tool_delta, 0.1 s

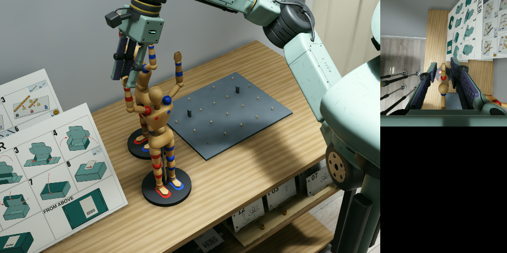R -170 639 896, -34 90 -26, -62 0 78, 30. Base. Camera 1058, -3 66 75, 100 5 0

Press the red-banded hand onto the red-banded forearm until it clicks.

R497496474499503501500
